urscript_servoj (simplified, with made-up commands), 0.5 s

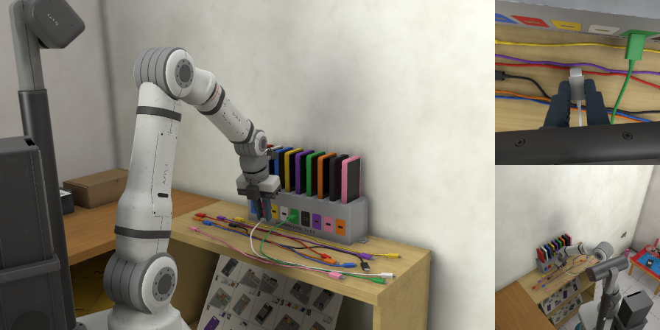R joints -31 11 117 0 36 -2, 482 250 58, 23 14 -96, 54 -84 1, 15. Torso joints 316. Camera -184 -921 532, 45 86 -24, 88 -47 -4
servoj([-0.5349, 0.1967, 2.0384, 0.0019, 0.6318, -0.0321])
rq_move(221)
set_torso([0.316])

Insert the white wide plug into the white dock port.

servoj([-0.5109, 0.2586, 1.9550, -0.0704, 0.6595, 0.1902])
rq_move(255)
